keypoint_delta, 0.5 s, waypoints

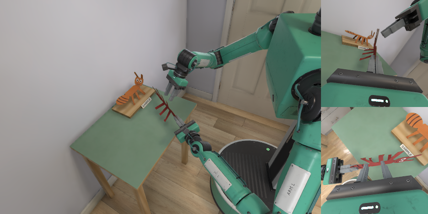R -6 683 766, -45 87 -22, -46 -1 89, 37. L 28 760 680, -46 0 89, 86 -26 44, 0. Camera 1543, -5 70 71, 100 7 0

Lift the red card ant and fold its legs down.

R421549459586531545586530545 L499501499496501498504498502
